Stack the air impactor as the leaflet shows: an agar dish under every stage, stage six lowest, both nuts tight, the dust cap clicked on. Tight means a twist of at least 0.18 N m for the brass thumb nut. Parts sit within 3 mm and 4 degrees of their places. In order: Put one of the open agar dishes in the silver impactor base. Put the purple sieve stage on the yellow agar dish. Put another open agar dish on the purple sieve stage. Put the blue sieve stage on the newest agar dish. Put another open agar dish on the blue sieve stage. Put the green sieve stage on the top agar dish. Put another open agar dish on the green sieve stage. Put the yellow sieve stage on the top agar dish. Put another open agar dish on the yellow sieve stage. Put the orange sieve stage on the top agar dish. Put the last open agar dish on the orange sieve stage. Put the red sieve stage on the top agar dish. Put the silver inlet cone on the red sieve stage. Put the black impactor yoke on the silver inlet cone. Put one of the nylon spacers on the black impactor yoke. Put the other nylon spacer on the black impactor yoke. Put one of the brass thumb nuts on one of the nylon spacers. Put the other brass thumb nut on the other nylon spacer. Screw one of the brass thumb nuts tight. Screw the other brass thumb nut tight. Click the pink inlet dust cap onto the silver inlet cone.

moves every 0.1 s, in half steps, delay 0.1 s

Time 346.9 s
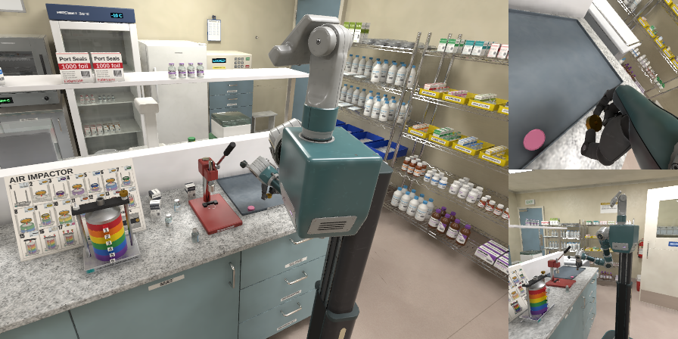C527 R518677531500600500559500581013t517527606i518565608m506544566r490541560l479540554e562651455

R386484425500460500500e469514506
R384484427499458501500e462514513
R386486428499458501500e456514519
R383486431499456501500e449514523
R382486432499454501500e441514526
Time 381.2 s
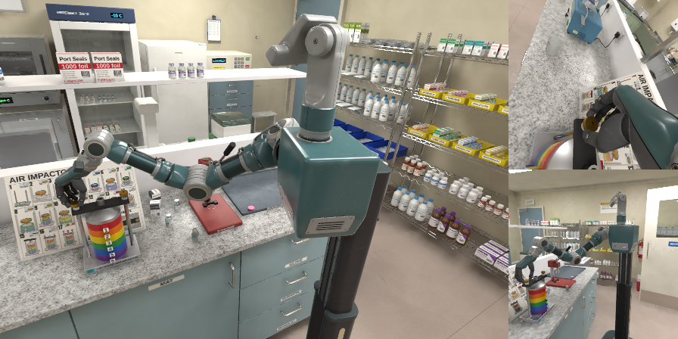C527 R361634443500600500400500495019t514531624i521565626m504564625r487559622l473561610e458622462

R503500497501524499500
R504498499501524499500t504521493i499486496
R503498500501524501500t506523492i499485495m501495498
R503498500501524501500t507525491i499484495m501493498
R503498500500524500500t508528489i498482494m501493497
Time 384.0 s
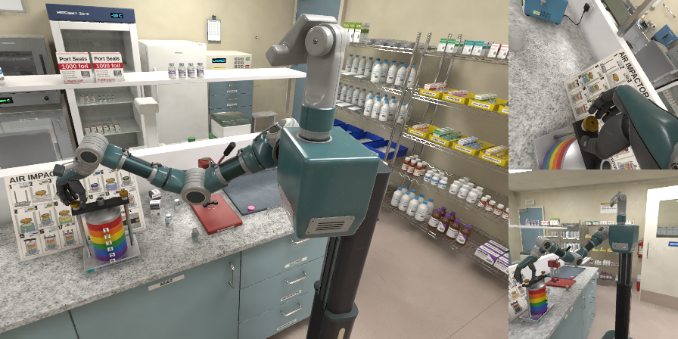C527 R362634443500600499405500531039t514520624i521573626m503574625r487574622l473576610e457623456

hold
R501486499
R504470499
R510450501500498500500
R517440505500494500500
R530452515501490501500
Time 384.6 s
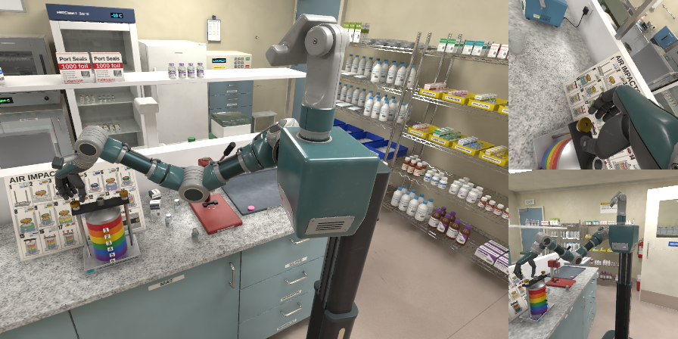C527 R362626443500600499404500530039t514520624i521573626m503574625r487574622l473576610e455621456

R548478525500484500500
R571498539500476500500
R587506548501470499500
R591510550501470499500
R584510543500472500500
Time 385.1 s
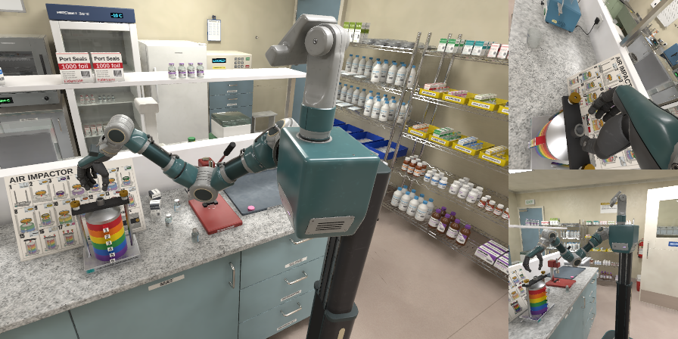C527 R381623454500600501400500508039t514520624i521573626m503574625r487574622l473576610e466629470

R568510533499476499500
R551512525500482497500
R531514514500488497500
R517514505
R507508501
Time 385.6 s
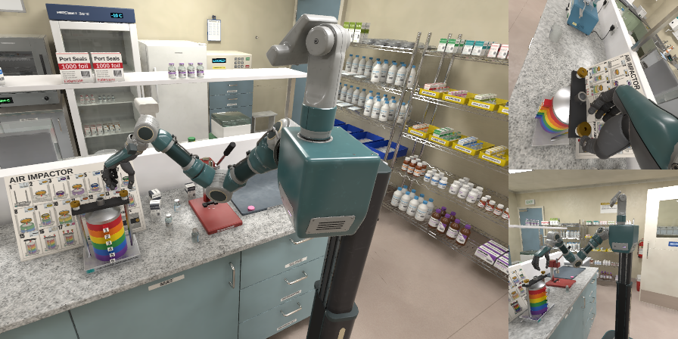C527 R392627460500600501400500493039t514520624i521573626m503574625r487574622l473576610e474634477

hold
hold
R507520467
R512536442
R523528453
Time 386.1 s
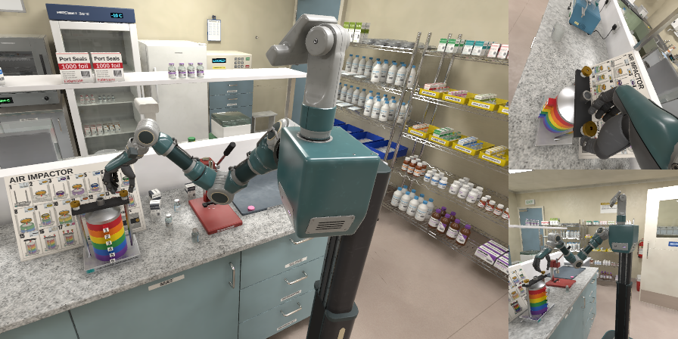C527 R393630456501600500400501493039t514520624i521573626m503574625r487574622l473576610e475635476

R528508485
R521500518
R509498534r500498499
R502500544500500500500
R501500545m500499500r500493499
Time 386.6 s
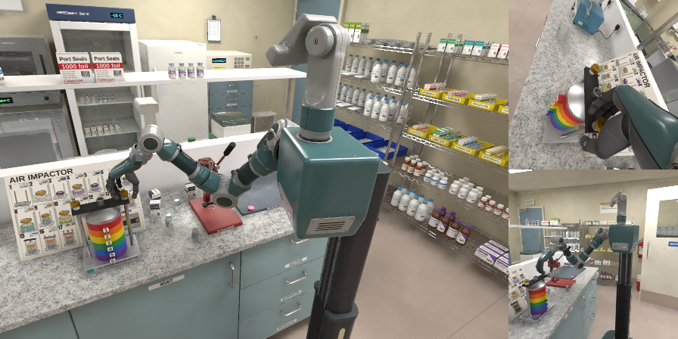C527 R396633456500600500400500492040t514520624i521573626m504576626r487578622l473576610e479638476

R502498544m500495499r500495499
R498498540m500493499r500499500
R475500520i499494499m500495499r500501500
R455498495i498493499m500499500
R464498462m500501500
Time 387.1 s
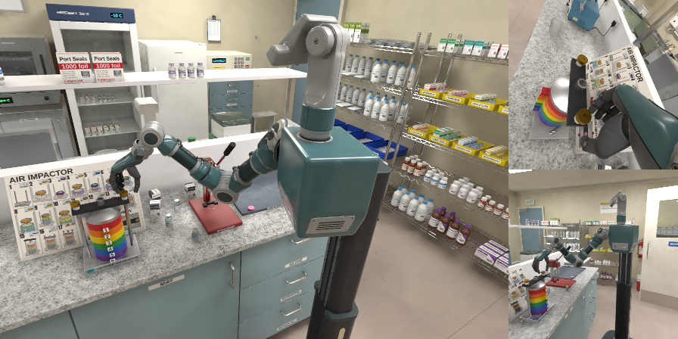C527 R393633465501600500400501493038t514520624i521574625m504572625r487573621l473576610e480637480

R491498441i499500500
R520498439i501501500
R537498447t505506500i501501500
R541500472t502503500
R535498498t501501500
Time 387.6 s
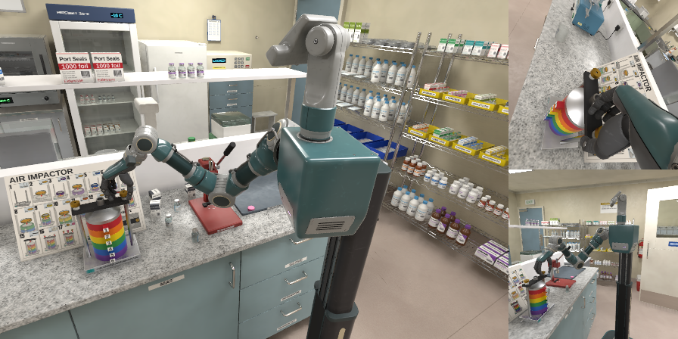C527 R395633452500600501400500493038t515520624i521573625m504573625r487574621l473576610e478638474

R520498520
R509500531
R503500540r500494500
R502498544
R502500547r500495500
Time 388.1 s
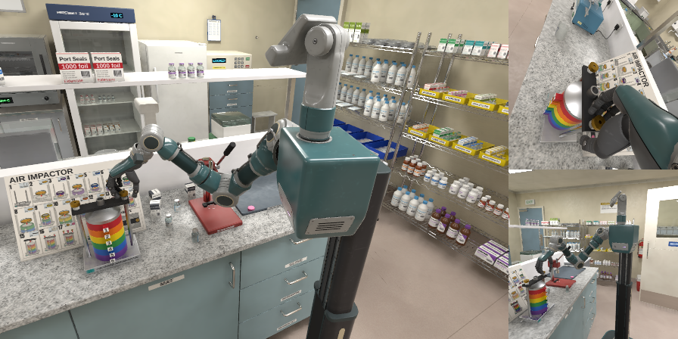C527 R396633458500600500400500492041t515521624i521573625m505579626r487575622l473576610e480638477

R496500541m499493499r500499500
R475500520m500495499r500501500
R456498494i499493500m500499500
R464498462i499497500m500501500
R491500441i500499500
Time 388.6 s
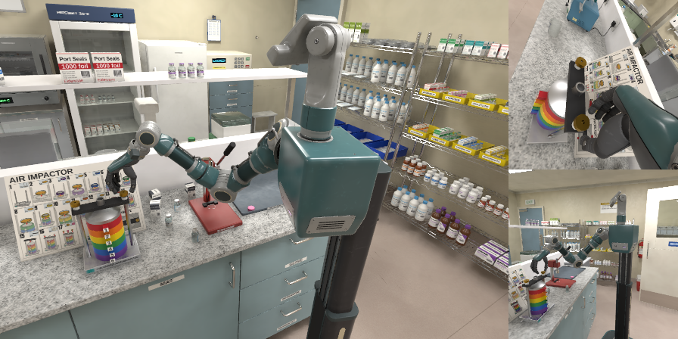C527 R389633462501600500400501493039t513519624i521572625m504572625r487573622l473576610e476635478

R520498439i500501500
R537498447t504506500
R541498472t501502500
R535500495
R520500520
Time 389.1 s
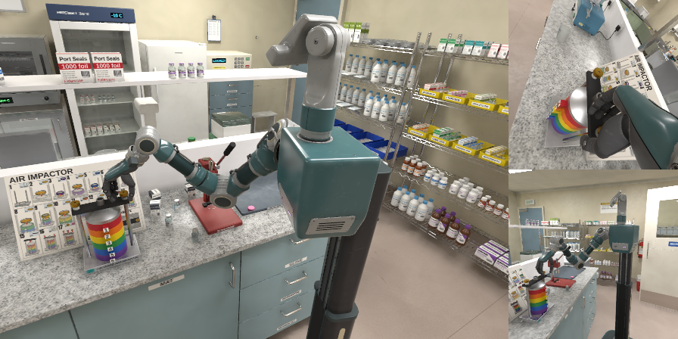C527 R395633452500600501400500493038t515521624i521573625m504573625r487574622l473576610e478638475

R509500534
R503500542
R502498544r500493499
R502498544m500495499r500495499
R498498540m500493499r500499500
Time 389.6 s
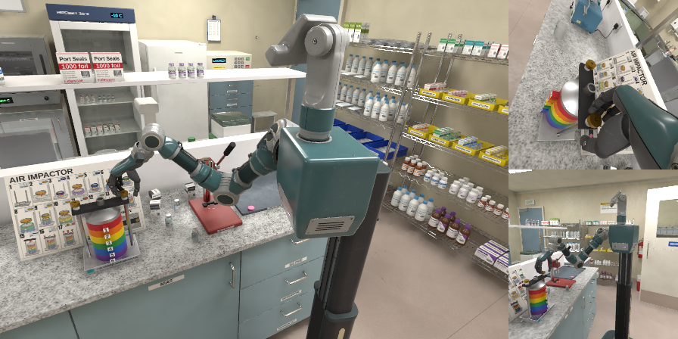C527 R396633461500600500400500492042t515520624i522578626m504576626r488572621l473576610e481638480

R475500520i499495499m500495499r500501500
R455500495i499493499m500499500r500502500
R464498462m500501500
R489498445i500499500
R516498460i500501500
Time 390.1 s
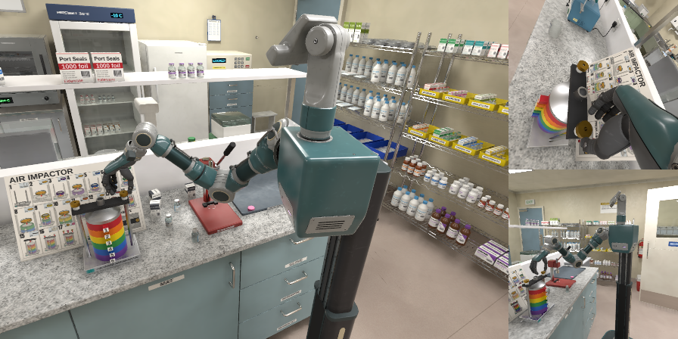C527 R389633459501600501400501493042t511515624i521572625m504573625r487574621l473576610e476635477

R531500485t505506500
R524500512
R512500522t500501500
R503500517
hold
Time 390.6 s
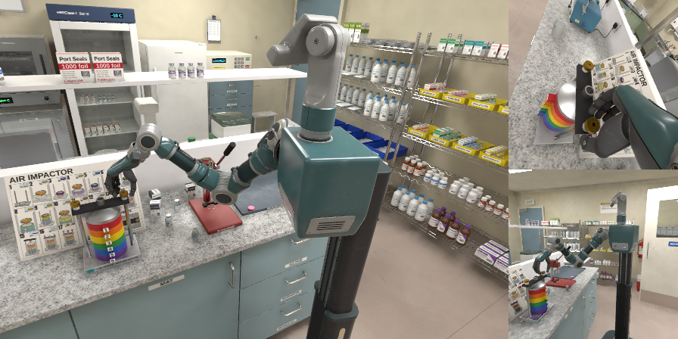C527 R393633460500600500400500493038t515521624i521573625m504573625r487574621l473576610e479637479

hold
hold
R507496465
R512496439
R519496452
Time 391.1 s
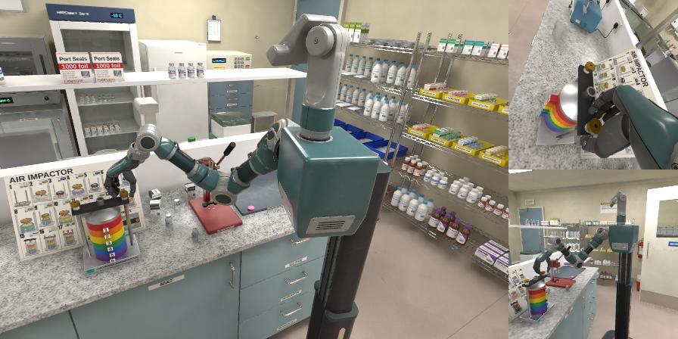C527 R394633454500600500400500493038t515521624i521573625m504573625r487574621l473576610e478637476

R527498487
R520498517
R509498534
R503500542r500494500e507498513
R502500544r500493499
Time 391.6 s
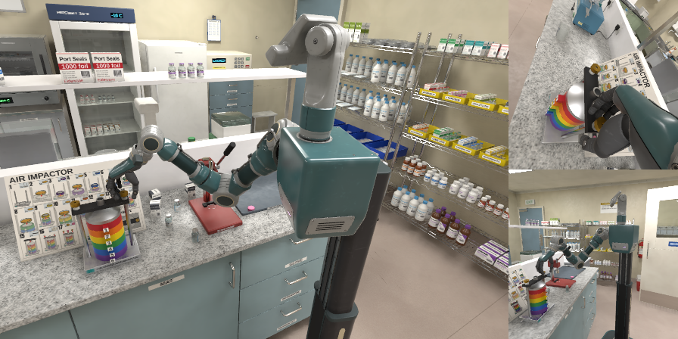C527 R396633457500600500400500492040t515521624i521573625m505578626r488576622l473576610e480638478

R502500544m499495499r500495499
R496500541m499493499r500499500
R475500523i499495500m500494499r500501500
R455498495i499493500m500499500
R464498462i500497500m500501500r500501500
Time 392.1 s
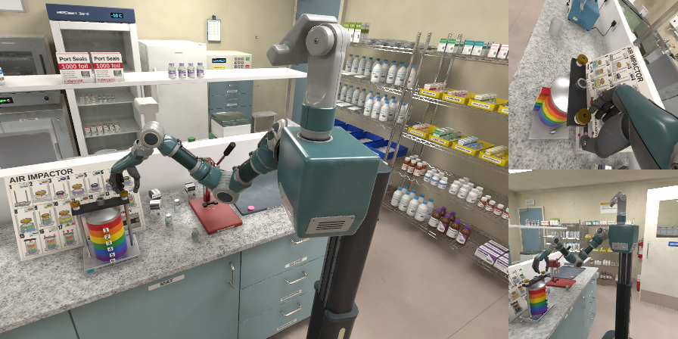C527 R393633465501600500400501493037t515521624i521574625m504572625r488573621l473576610e480637480

R491500441i500499500
R520498439i500501500
R537498447t505506500
R541500472
R537500497t501500500
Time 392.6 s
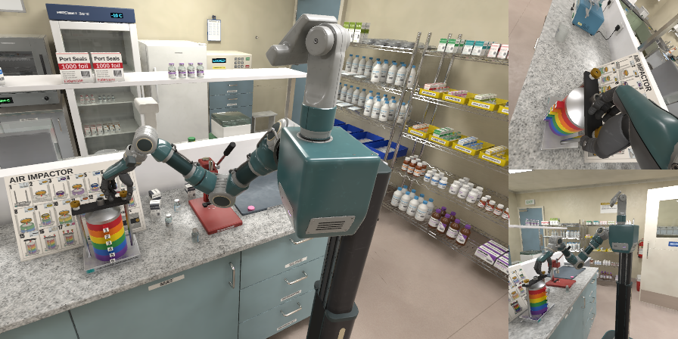C527 R394633452500600501400500493038t515520625i521573625m504573625r488573621l473576610e477637474

R520498520
R508498532
R502500541
R503500542r499494499
R503498545r500495500
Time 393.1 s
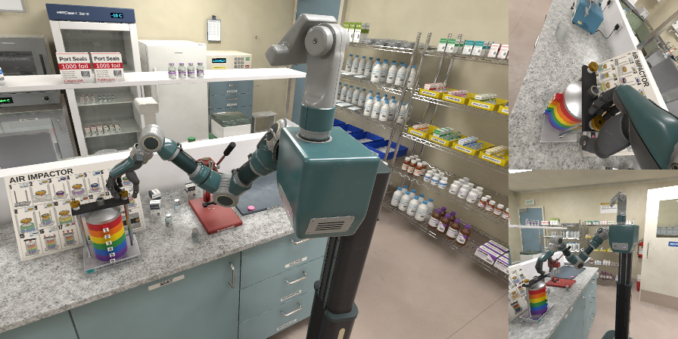C527 R396633459500600500400500492041t515520625i521574626m504579626r487574621l473576610e481638479

R496498541m500493499r500499500
R473500522i499495499m500495499r500501500
R455500495i499493499m500499500
R465500461m500501500
R491500441i500499500
